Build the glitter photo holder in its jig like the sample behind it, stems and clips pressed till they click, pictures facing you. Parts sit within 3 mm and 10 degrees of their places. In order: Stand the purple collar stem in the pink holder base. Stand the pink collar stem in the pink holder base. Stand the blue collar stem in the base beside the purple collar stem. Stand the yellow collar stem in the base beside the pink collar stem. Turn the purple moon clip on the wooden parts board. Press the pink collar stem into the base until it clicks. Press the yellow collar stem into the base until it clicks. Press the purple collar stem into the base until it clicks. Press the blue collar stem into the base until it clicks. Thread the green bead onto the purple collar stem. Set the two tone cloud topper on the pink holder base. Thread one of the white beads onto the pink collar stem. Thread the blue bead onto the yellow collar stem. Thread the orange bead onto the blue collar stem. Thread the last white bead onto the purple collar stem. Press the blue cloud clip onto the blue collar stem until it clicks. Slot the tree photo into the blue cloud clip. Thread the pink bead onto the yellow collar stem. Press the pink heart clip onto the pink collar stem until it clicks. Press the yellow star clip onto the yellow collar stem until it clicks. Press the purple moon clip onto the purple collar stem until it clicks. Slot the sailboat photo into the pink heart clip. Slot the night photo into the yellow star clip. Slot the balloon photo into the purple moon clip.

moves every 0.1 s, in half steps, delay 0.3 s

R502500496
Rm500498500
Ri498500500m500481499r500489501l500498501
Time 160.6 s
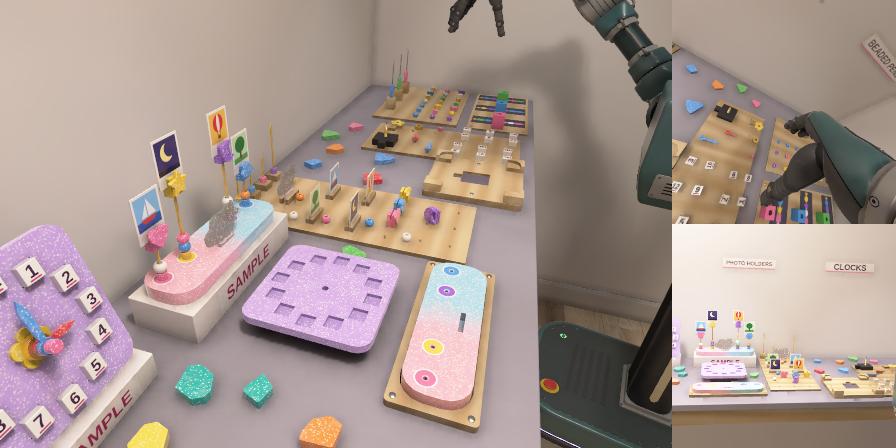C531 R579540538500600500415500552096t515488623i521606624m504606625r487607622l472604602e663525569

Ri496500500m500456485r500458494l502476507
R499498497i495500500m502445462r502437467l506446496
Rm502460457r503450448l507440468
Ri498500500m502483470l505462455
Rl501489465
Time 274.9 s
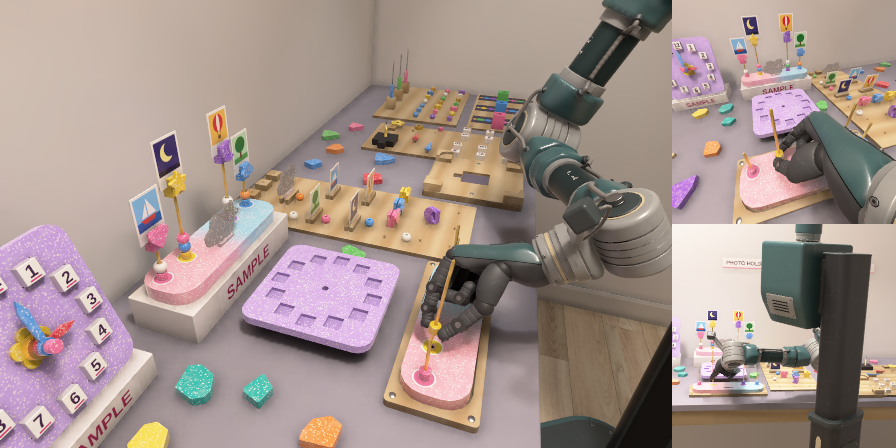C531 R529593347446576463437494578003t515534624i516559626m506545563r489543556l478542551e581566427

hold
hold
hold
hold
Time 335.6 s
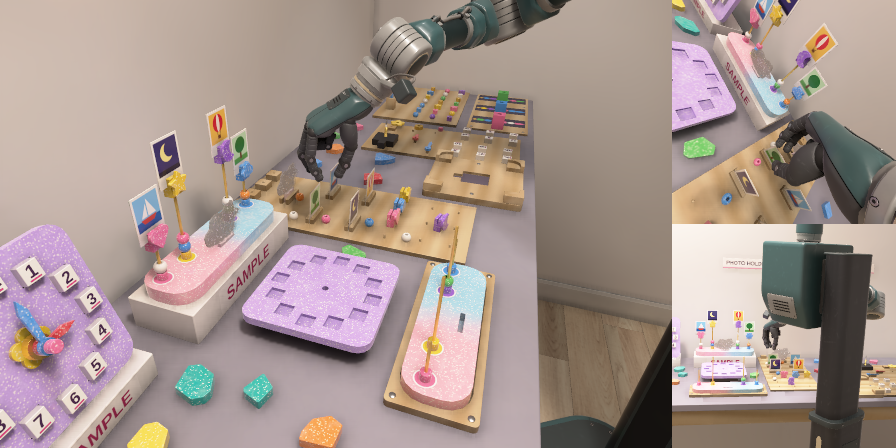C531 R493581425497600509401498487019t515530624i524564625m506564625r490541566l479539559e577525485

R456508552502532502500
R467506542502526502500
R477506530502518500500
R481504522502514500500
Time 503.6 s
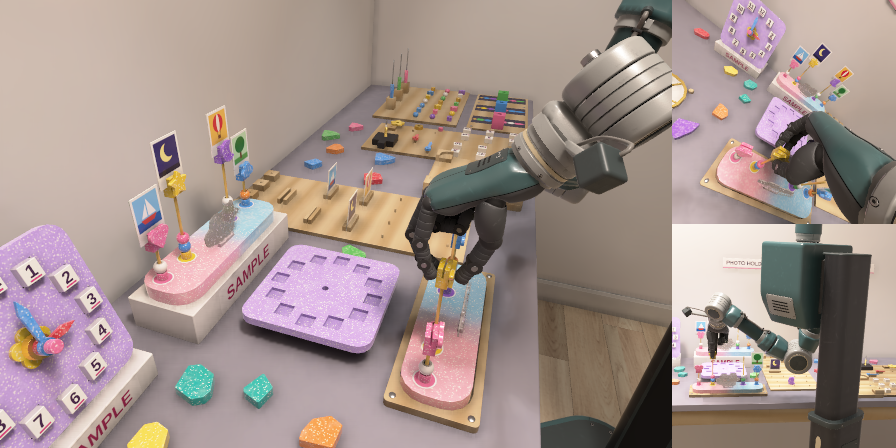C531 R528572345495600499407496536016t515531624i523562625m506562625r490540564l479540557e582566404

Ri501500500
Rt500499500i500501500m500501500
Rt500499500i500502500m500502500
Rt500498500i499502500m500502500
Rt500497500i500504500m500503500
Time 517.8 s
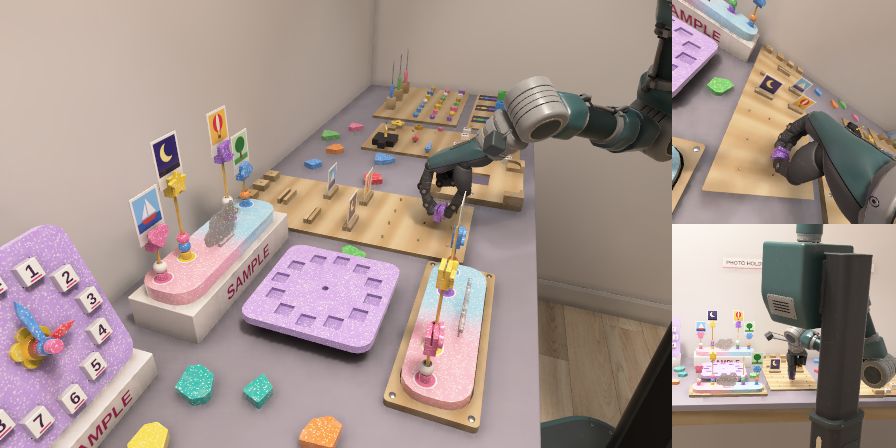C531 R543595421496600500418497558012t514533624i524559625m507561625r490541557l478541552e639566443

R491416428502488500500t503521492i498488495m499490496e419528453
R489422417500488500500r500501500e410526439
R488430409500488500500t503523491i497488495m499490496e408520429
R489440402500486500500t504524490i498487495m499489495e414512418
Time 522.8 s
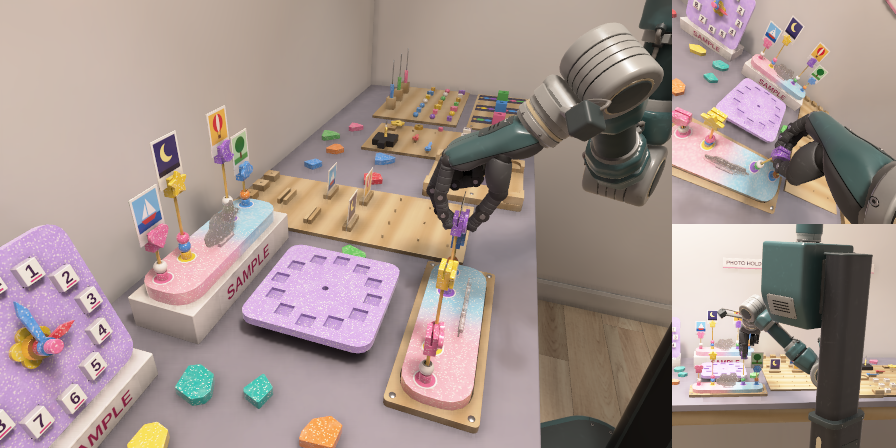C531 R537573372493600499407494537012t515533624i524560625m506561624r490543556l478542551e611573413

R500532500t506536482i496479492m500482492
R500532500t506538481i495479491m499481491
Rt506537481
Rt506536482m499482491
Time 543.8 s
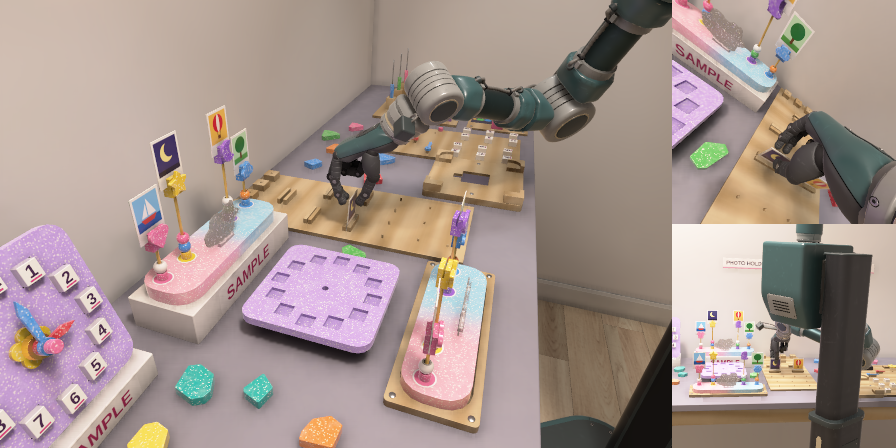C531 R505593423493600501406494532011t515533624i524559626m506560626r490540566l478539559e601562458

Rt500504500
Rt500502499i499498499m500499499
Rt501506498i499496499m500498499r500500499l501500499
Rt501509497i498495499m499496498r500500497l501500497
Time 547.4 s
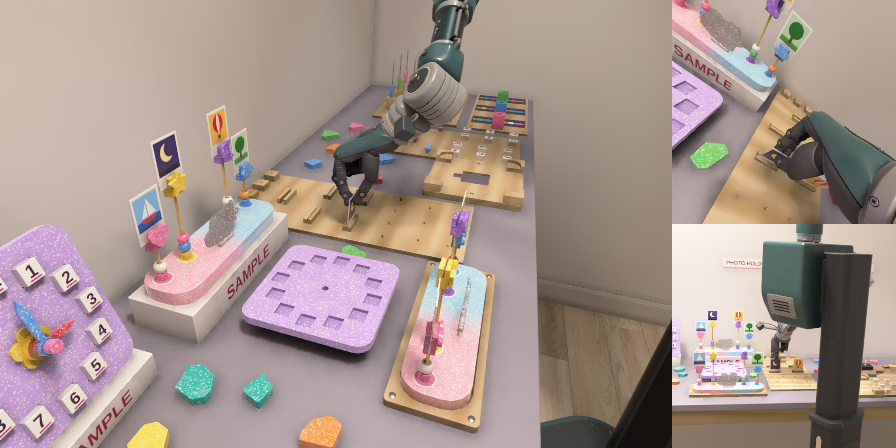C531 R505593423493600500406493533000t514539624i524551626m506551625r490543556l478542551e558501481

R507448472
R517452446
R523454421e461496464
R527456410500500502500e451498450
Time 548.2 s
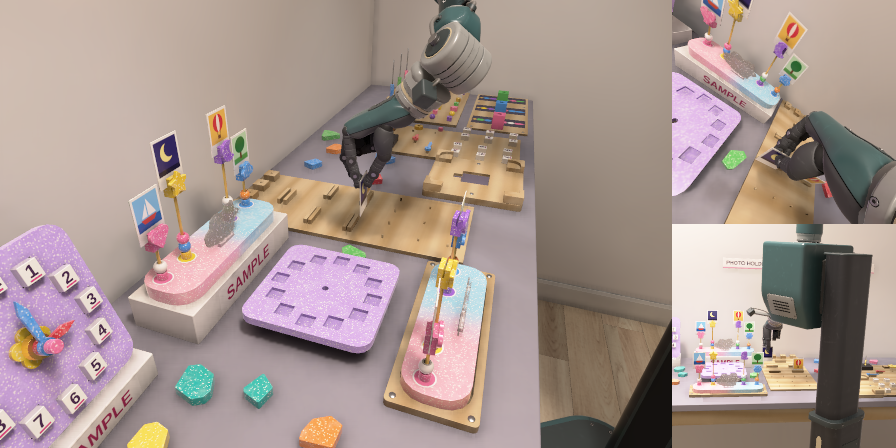C531 R509577409493600500406493533000t514539624i524550626m506552625r490543556l478542551e551497476

R530460403e450488411
R530460403502500502500
R530462405
R530464403500502500500e469498404
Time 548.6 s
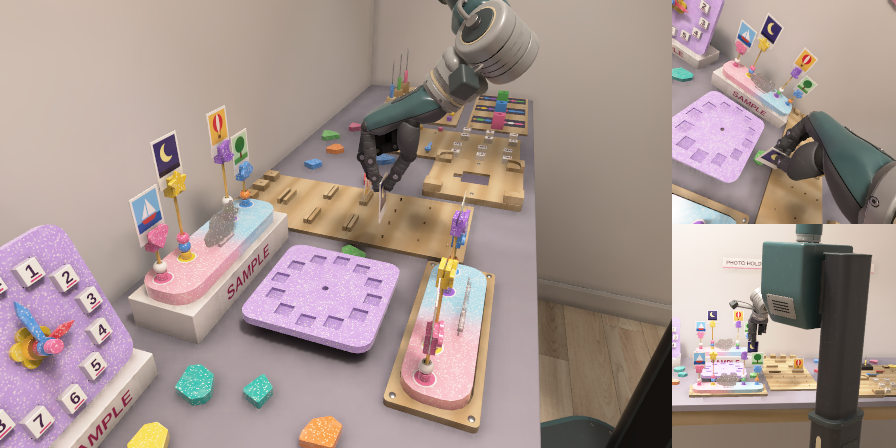C531 R515568389493600500406493534000t514539624i524550626m506552625r490543556l478542551e539496460

R530466403e473472393
R530466405e478442386
R526472418e490428396
R521478435500500502500e498444419
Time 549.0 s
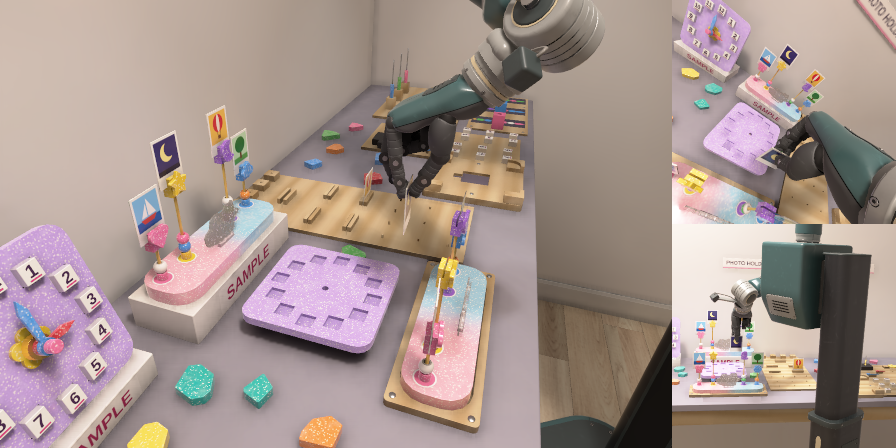C531 R521560369492600501406492534000t514539624i524550625m506552625r490543556l478542551e531495439

R516484453e501478447
R512490463e503484459
R510494474e503482469
R507500481e504480475
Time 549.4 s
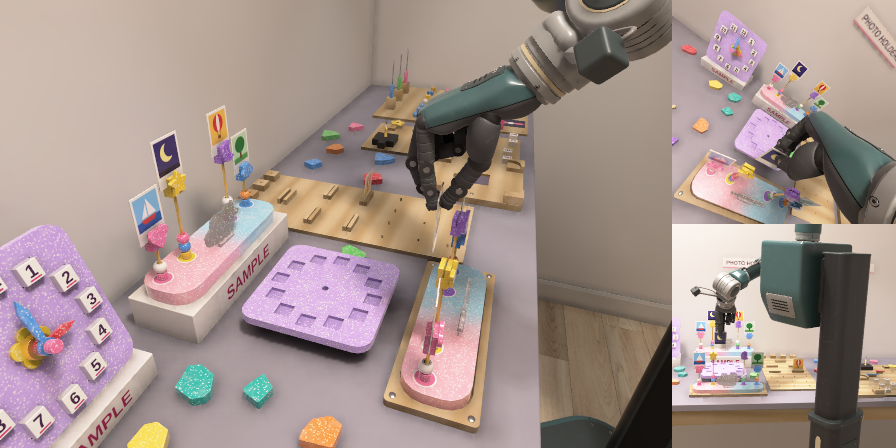C531 R526555352491600502407491535000t514539624i524550625m506552625r490543556l478542551e528483418

R506500489
R503500495
hold
R502500500
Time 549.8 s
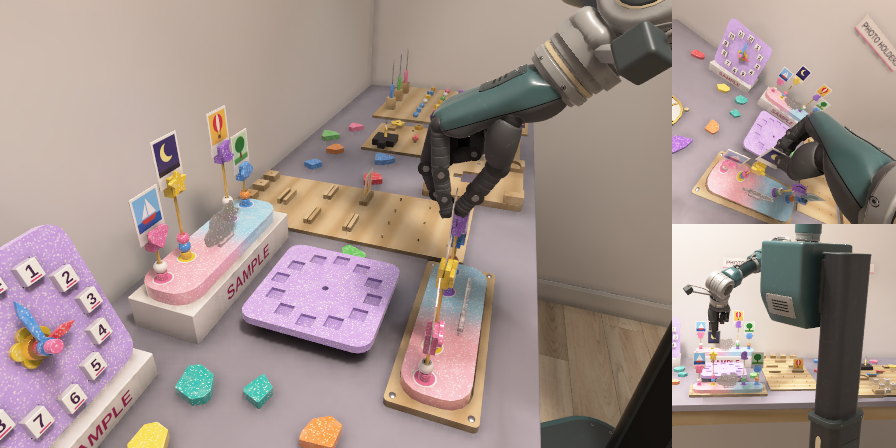C531 R527553346491600501407491535000t514539624i524550625m506552625r490543556l478542551e529480410

hold
hold
hold
Rt501508498i499496499m500496498
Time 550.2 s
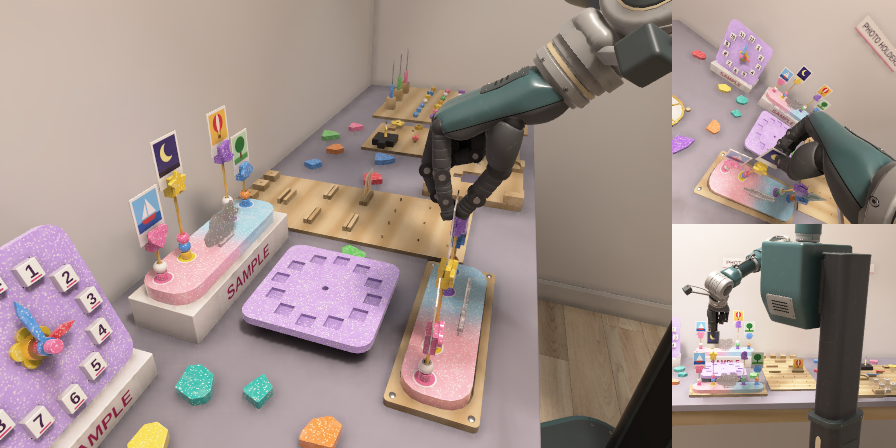C531 R527553346491600501407491535000t514539624i524550625m506552625r490543556l478542551e529479410

hold
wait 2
R502510502500504502500
R503522504500508502500
R502520502
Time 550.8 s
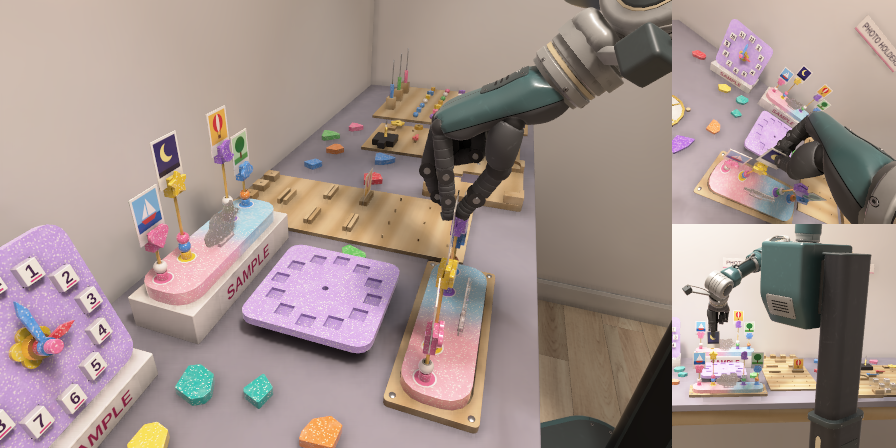C531 R527553346491600501407491535000t514539624i524550626m506551625r490543556l478542551e529479410

R502510500
R502506500
R504506499
R504508497
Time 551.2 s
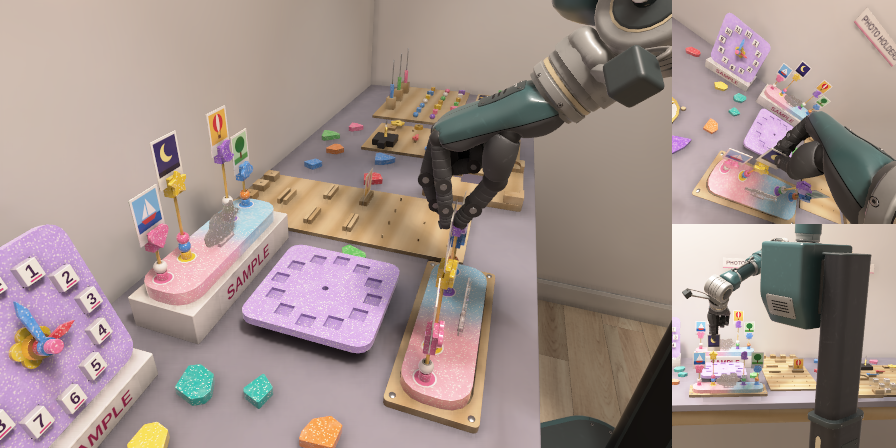C531 R527557347490600502408491538000t514539624i523550626m506551625r490543556l478542551e529482409

R504510497
R502512498
R502512500
R502508500
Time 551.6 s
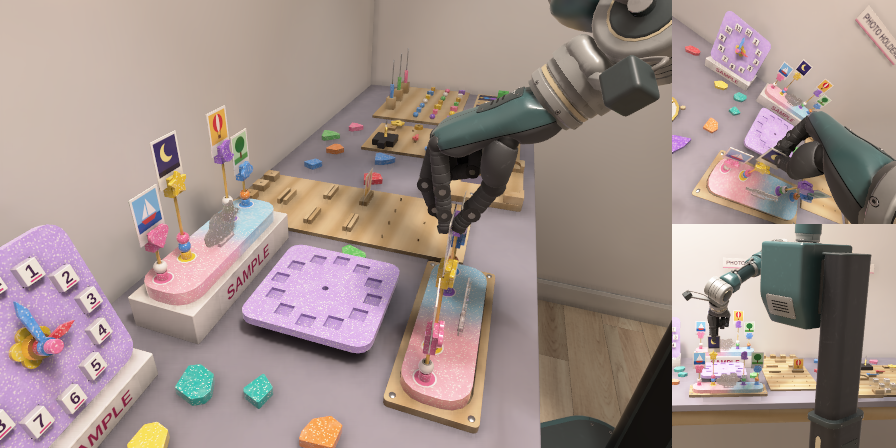C531 R527558347490600502408491538000t514539624i523550626m506551625r490543556l478542551e529483409

hold
hold
Rt501505499i500498500m500498499
Rt500501500i500501500m500499500
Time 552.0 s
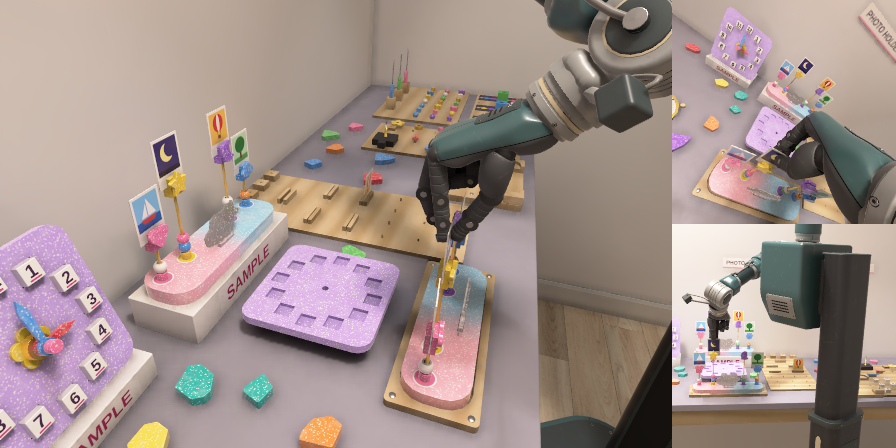C531 R527560347490600502408490538000t514539624i524550626m506551625r490543556l478542551e529484408

Rt500499500m500501500
Rt500499500i500502501m500502500
Rt500498500i500506502m500503500
Rt500498500i500505501m500504500
R504500497t501494499i500510499m500508500r500499504l500498503
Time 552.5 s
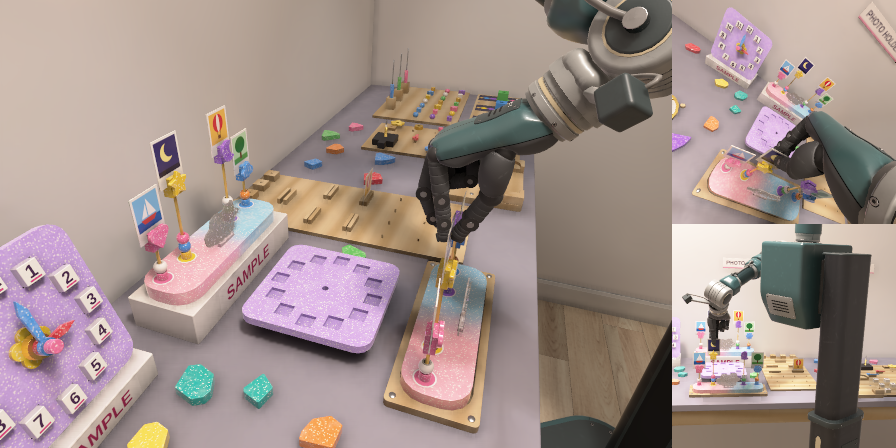C531 R527560347490600502408490538000t514537625i523550626m506551626r490543556l478542551e529484408

Rt501497500i500508499r500499503l500499503
Rt501499500r500498507l501498506
Ri501502500r500499504l501499503
hold
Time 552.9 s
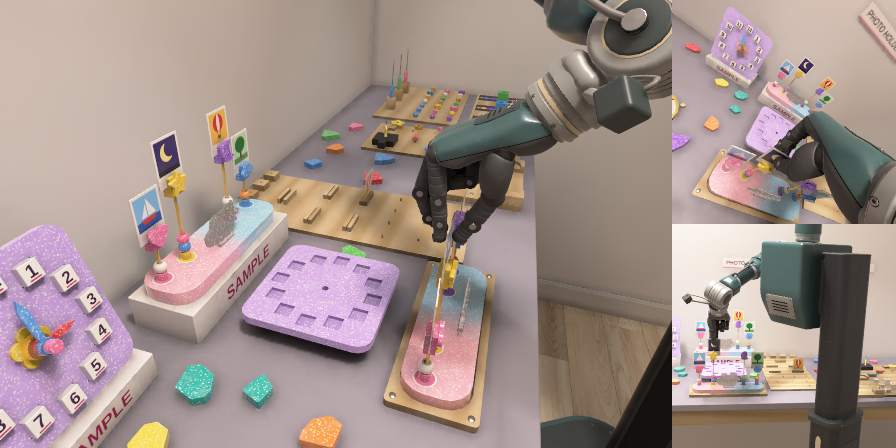C531 R527561347490600502408491538007t514534625i523555627m506557625r490542556l478542551e529484408

Rr500500502l500500502
hold
Rr500500502
Rr500500502l500500502
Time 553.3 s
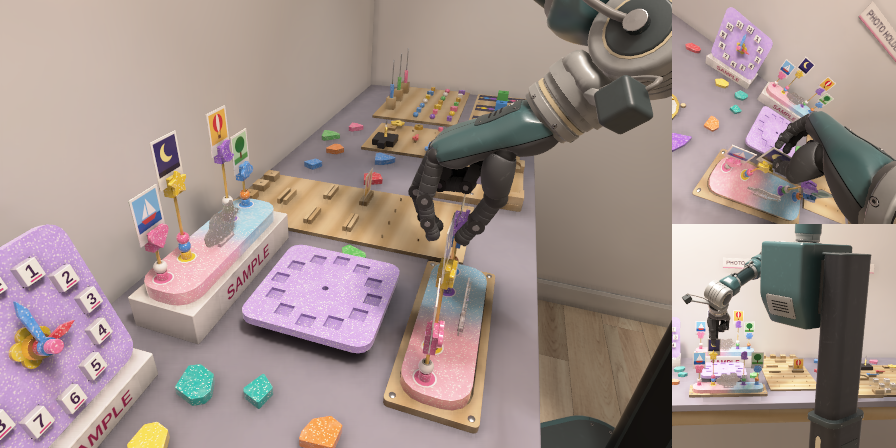C531 R527561347490600502408491538013t515533625i524561626m506561625r490541563l478540557e529484408

Rt500506500i500493500m500495500l501499502
hold
Rt500506500i499492499m500494500
Rt500506500i499495499m500494500
Rm500494500
Rt500504498i500497499m500499499
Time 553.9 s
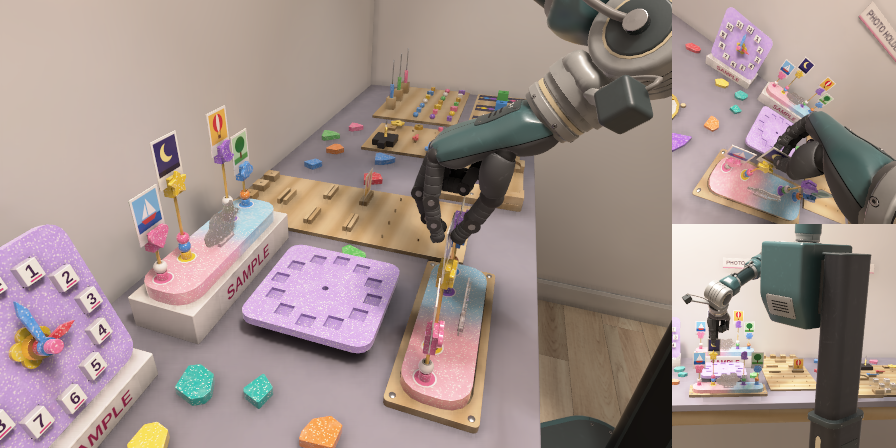C531 R527561347490600502408491538003t515538625i524555626m506557626r490541566l479539560e529484408

Rt501508496i499495498m499498497r500500498l500500498
Rt501509496r500500497l501500497
Rt501510497i499494498m500497498
R502496500m500497499r500500497l501501497
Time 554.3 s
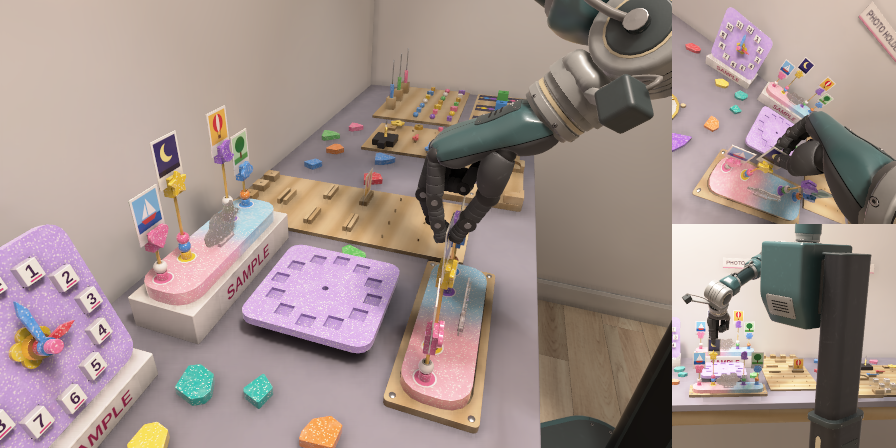C531 R527560347490600502408491538000t515540625i524552626m507553626r490541566l479539560e529484408

R502494500t501509497r500500497
R502490498i498494498l500500498
R504488497r500500497l500500498
R504488497
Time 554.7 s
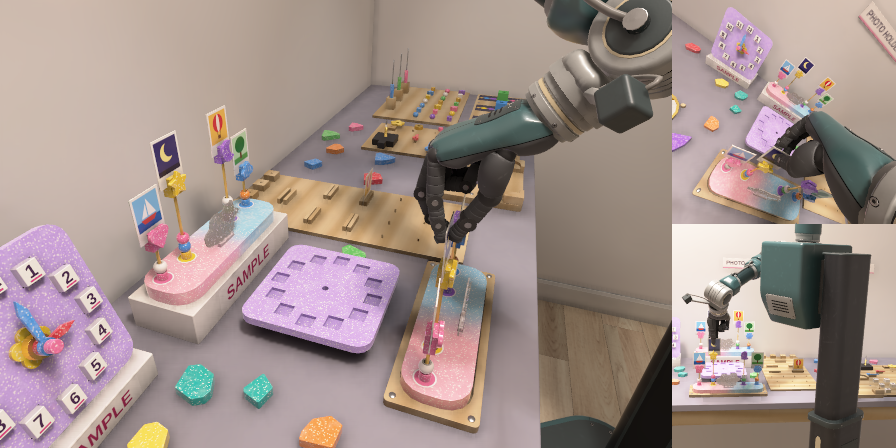C531 R527560347490600502408491538000t515540624i525552626m506553625r490541562l479539556e529484408

R502492498r500501497l500501498
hold
R502502498e501494496
R502506498r500501499l500501499
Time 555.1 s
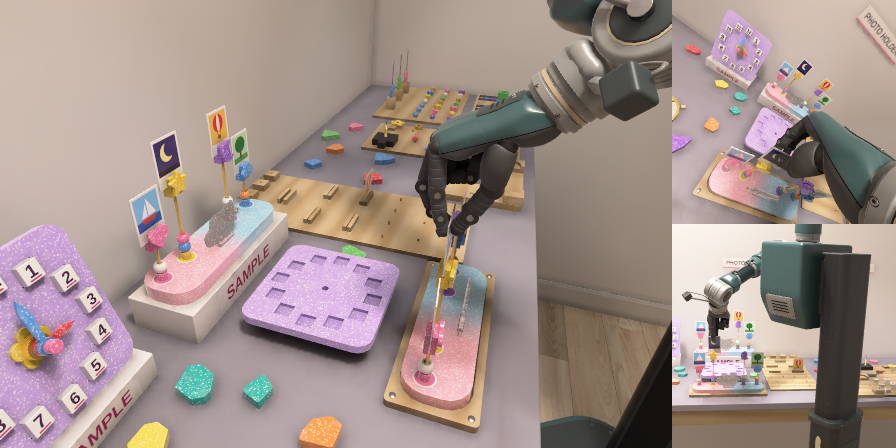C531 R527558347491600502408491538000t515540624i524552626m506553625r490540559l479540553e529483409

R504508497
R504510497
R502510498r499501499l500501499
R502508498
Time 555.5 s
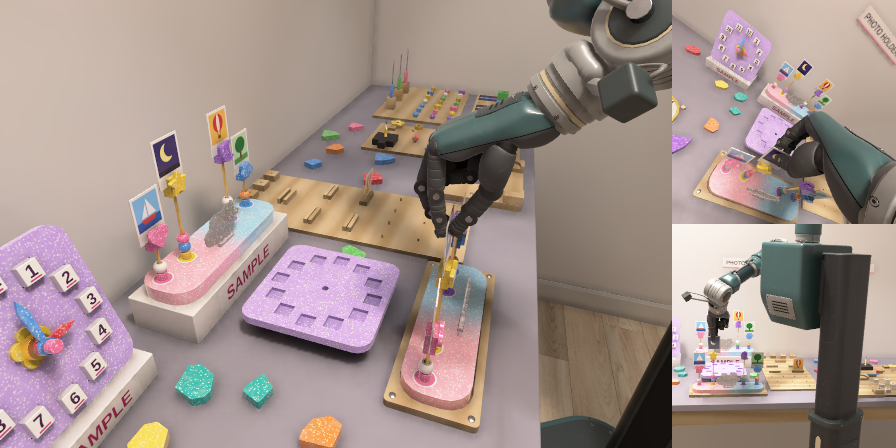C531 R527559346490600502408490538000t515540624i524552626m506553625r490542557l478541552e529482408

hold
hold
R502500500
hold
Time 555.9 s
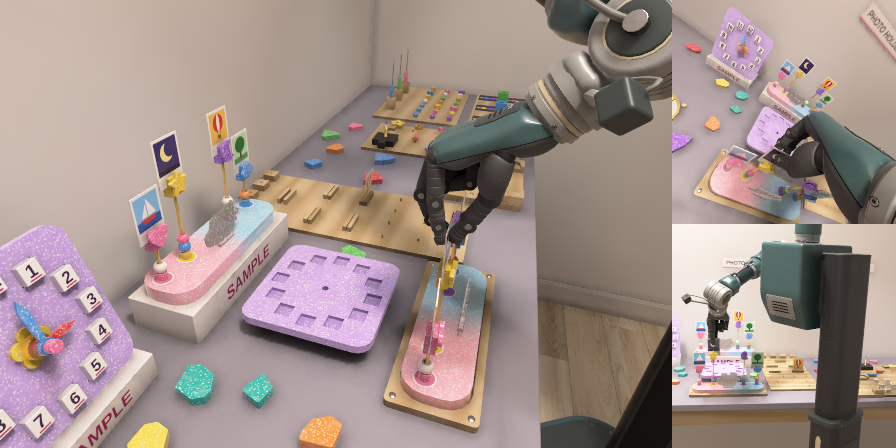C531 R527561346490600502408491538000t515540624i524552626m506553625r490543556l478542551e529484408

hold
hold
Rt501505499i499497499m500499500
Rt500501500i500499500m500499500
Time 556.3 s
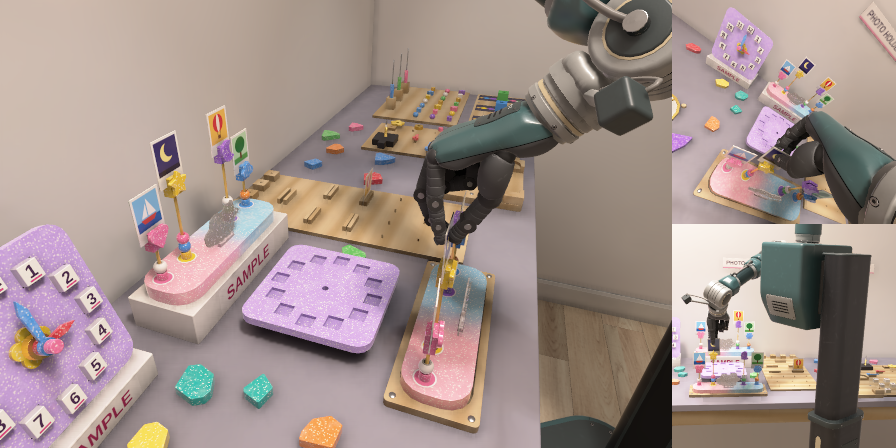C531 R527561346490600502408491538000t515540624i524552626m506553625r490543556l478542551e529484408

Rt500499500i500501500m500501500
Rt500498500i500502500m500502500
Rt500498500i500503500m500503500
Rt500497500i500503500m500503500
Rt500495500i500508500m500505500r500500503l501498502
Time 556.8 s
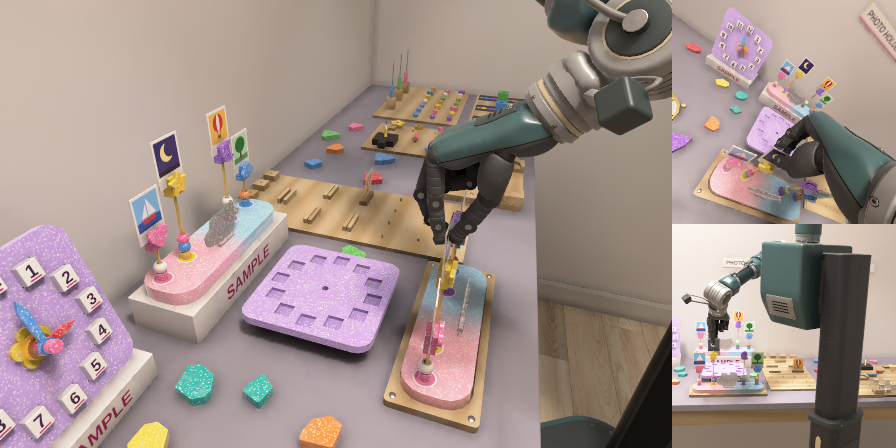C531 R527561346490600502408491538000t515539625i525553626m506554625r490543556l478542551e529484408

Ri499506499r500499504l500499503
Rm500503500r501497505l501498506
Rr500498505l500500504
Rr500500504l500500502
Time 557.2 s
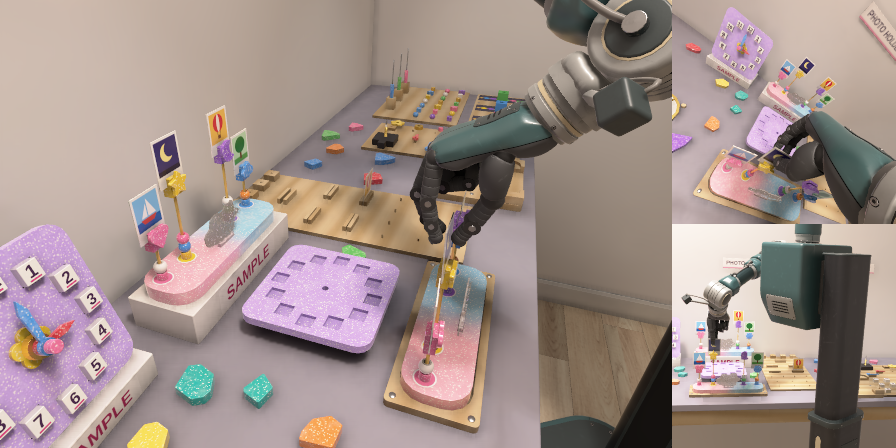C531 R527561346490600502408491538009t515534625i524558626m506558625r490542558l478541552e529484408

Rr500501503l500500502
Rr500500502
Rr500500502
Rl501500501
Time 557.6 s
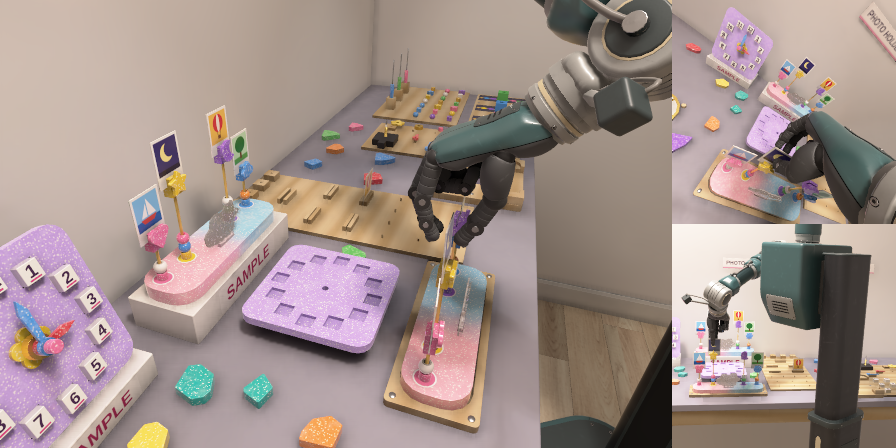C531 R527561346490600502408491538013t515533625i524561625m506560625r490541563l478540557e529484408

Rt500506499i500496500m500496500r500500501l501499502
Rt500506499
Rt500505500i500496500m500496500
Rt500503500i500496500m500495500
Rt500503500i500496500
Rt500504500i500496500m500495500
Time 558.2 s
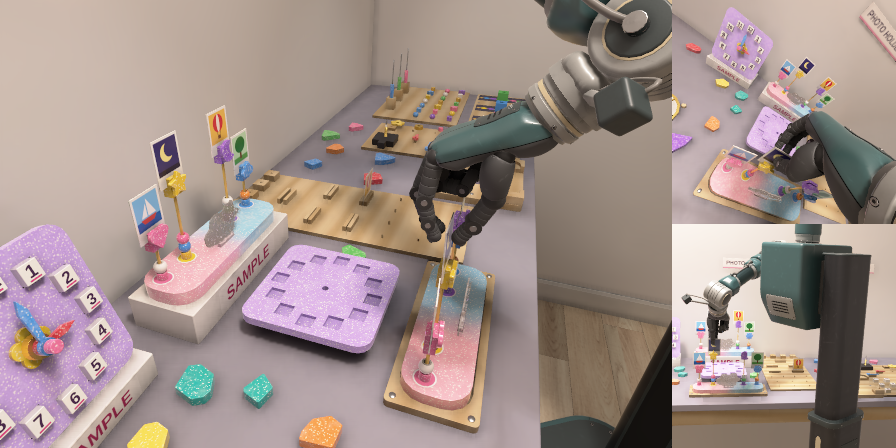C531 R527561346490600502408491538006t515537624i524558625m506557625r490540566l479539560e529484408

Rt500499500i500497500m500499500
Rt501504498i500499499m500498498r500500499l500500499
Rt501509497i499498499m500497498r500500497l500500497
Rt501509497l501500497
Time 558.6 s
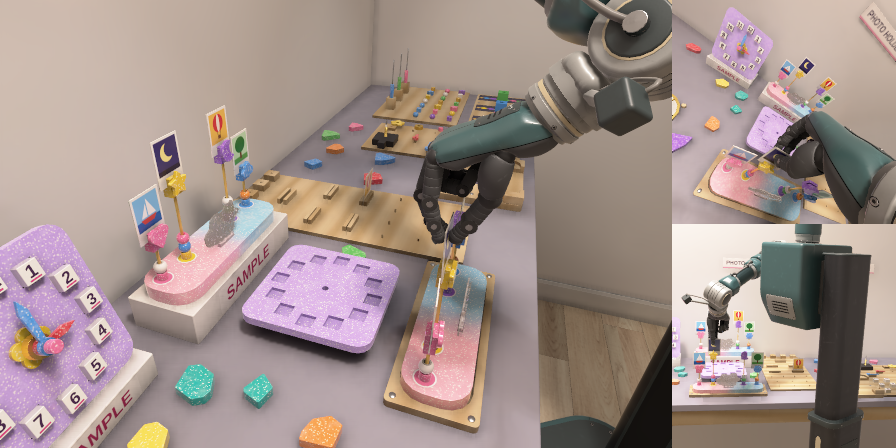C531 R527561346490600502408490538000t515539625i524554625m506553626r490540566l479539560e529484408

Ri499498499r500500497
R504498499i499497499m499495498r500500497l501501497
R502494500
R502490498r500500497l500500498
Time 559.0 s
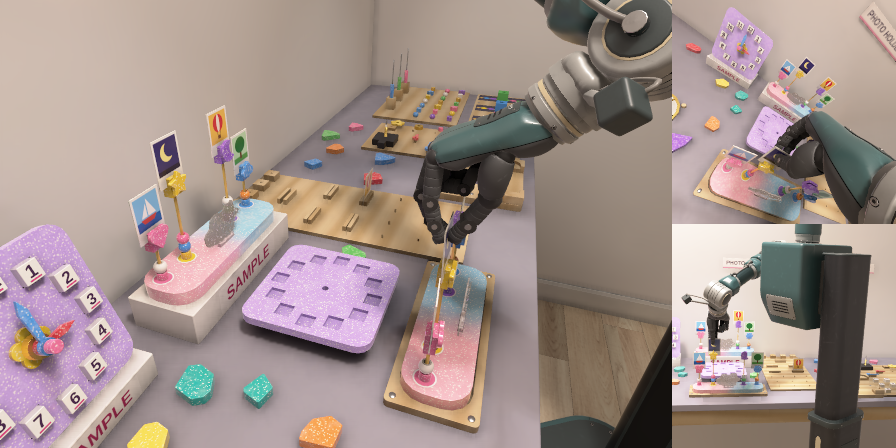C531 R527561346490600502408491538000t515541624i523553625m507553625r490540564l479539557e529484408

R502488498r500500497l500500498
R504488497
R504492497m500496498r500501497l500501498
R501498496
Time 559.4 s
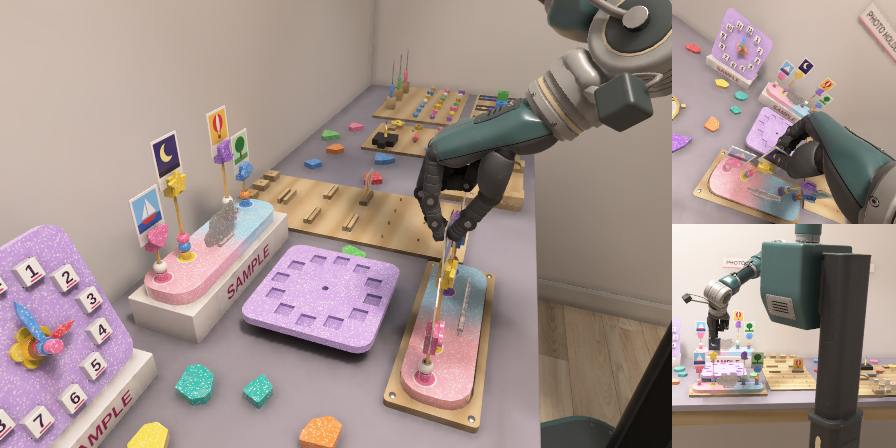C531 R527560346490600502408491538000t515540624i523553625m506553625r490540561l479540555e529483408

R501502496
R504506497t500507498r499501499l500501499
R504510499
R502510500
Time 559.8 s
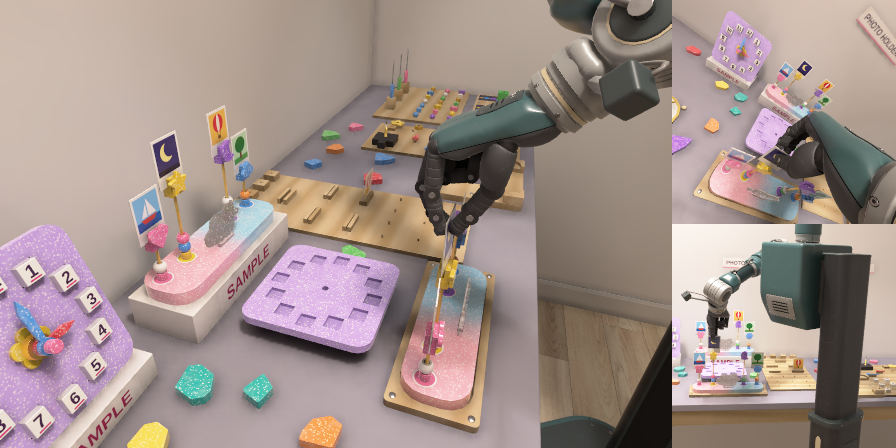C531 R527558346490600502408490538000t515540624i523553625m506553625r490541557l479540552e529482408

R502508498r500502499
R502506498
hold
hold
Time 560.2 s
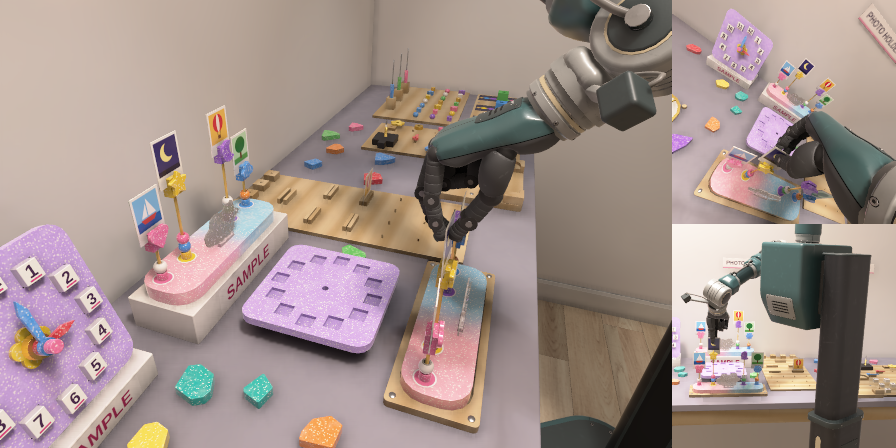C531 R527560346491600502408491538000t515540624i523553625m506553625r490542556l478541551e529484408

hold
Rt500504499i500499500m500498499
Rt500501500i500499500m500499500
Rt500499500i500501500m500501500
Rt500498500i500502500m500502500
Rt500498500i500503500m500503500
Rt500497500i500503500m500503500
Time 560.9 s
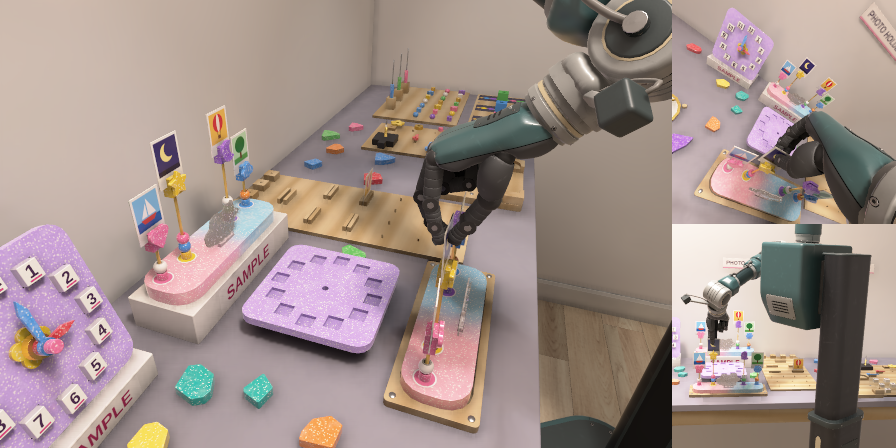C531 R527561346490600502408490538000t515540624i523553625m507553626r490543556l478541551e529484408

Rt500495500i500505500m500506500r500498504l500500502
Rr500499503l500499503
Ri500503500r500498507l501498506
Rr500500504
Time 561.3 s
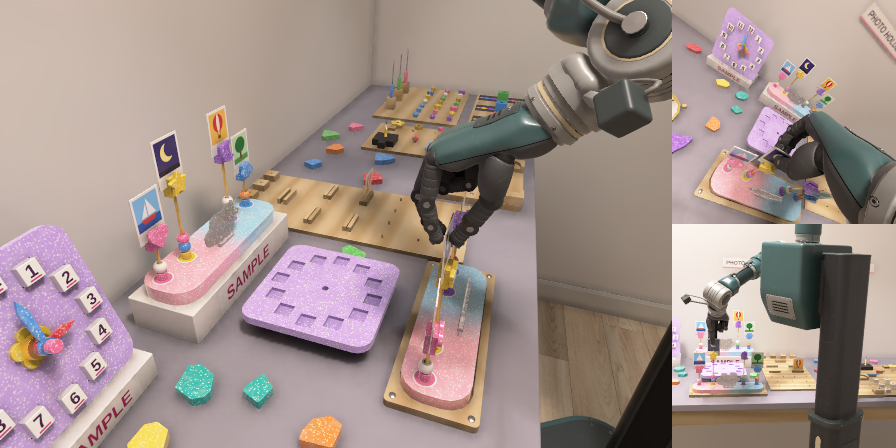C531 R527561346490600502408491538005t515537624i523556625m507557625r490543556l478541551e529484408

Rr500500504l500500503
Rr500500502l500500502
Rr500500502l500500502
hold
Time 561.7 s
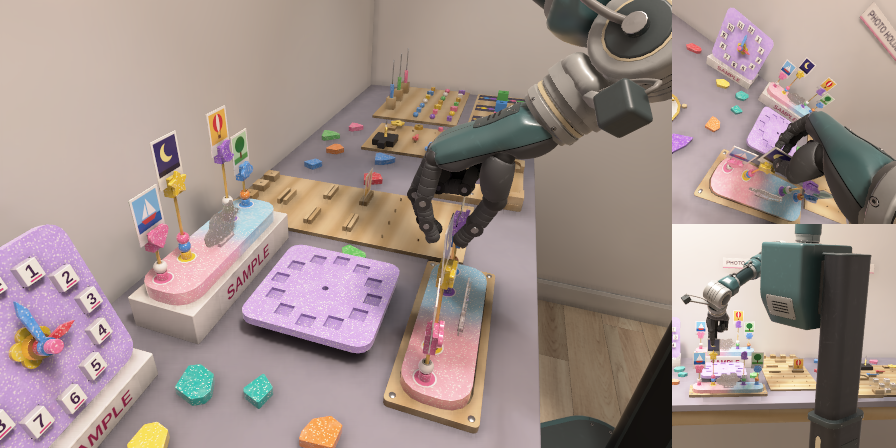C531 R527561346490600502408491538012t515533624i523560625m507561625r490541563l479539557e529484408

Rr500499501
R504496497t500498500i501502500m500501500r500499501
R504488499
R504474499
R502460500i500501500
R498458514e500470522
R495470543e498470549
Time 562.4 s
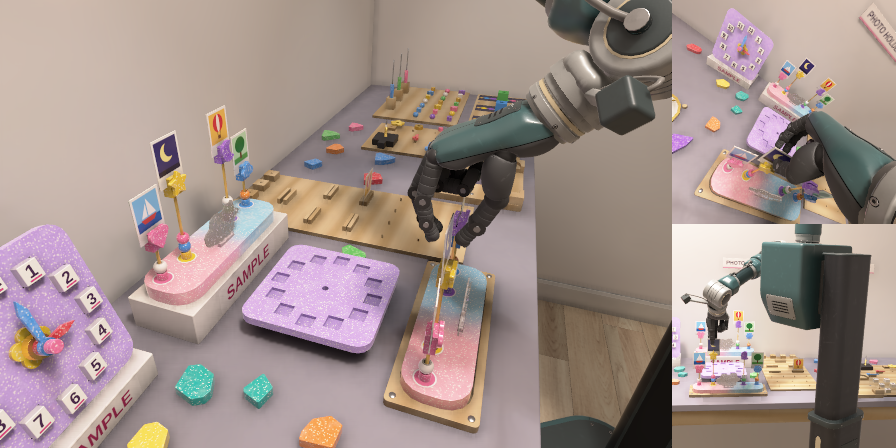C531 R527560346490600502408491538015t515532624i524562625m507562625r490541565l478539559e529484408

R493488574e499480575
R490506593500498500500e502492595
R487518600e507500600
R489526601e512504605
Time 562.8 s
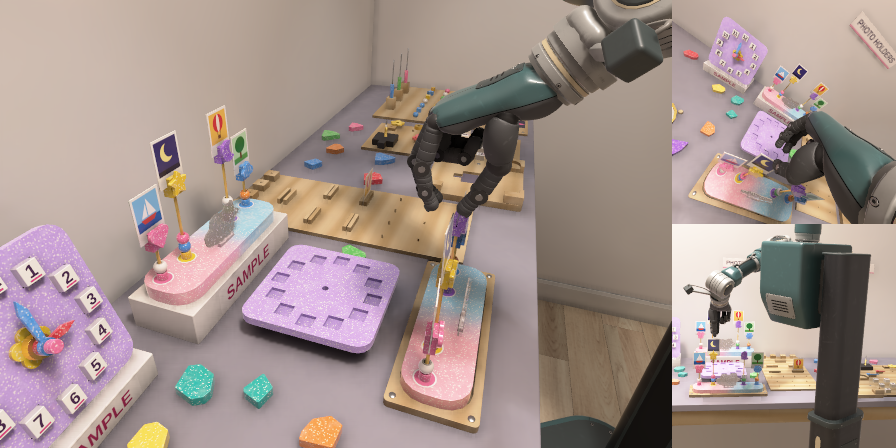C531 R526552350490600502408490538016t515531624i524562625m507562625r490540566l478540559e529478413

R489528599502498498500e520506604
R489530597e527508607
R489530597500498500500e536508601
R491532597500498500500e543512608
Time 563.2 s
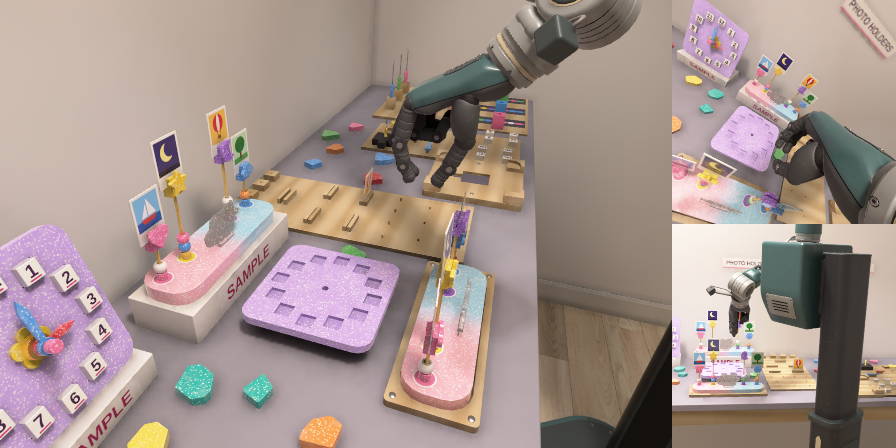C531 R523556371490600501408491537016t515531624i524562625m507562625r490540566l478540559e530477434

R489532597500498500500e557534616
R489534597e572556621
R489536597502498500500
R489536597
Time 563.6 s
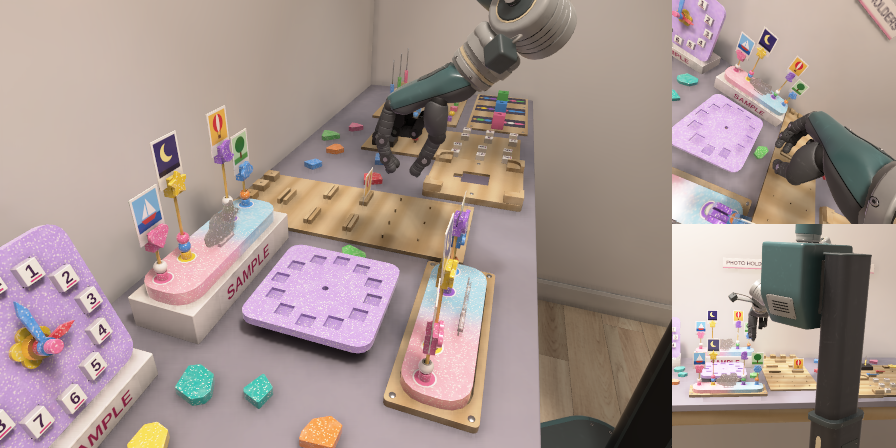C531 R520562392492600501407492535016t515531624i524562625m507562625r490540566l478540559e537479456

R488536595500498500500
R488536595
R488538595e595528569
R490538593500498500500
